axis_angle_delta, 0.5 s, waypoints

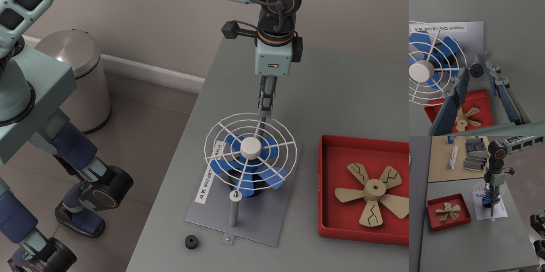R 574 218 151, 0 0 -100, -45 89 0, 35. Base. Camera 822 -453 1018, -29 50 -82, 86 51 0

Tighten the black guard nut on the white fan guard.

position: -0.1 0.0 0.1; rotation: 0.00 0.00 1.00 66.6
base: 0.0 0.0 0.0
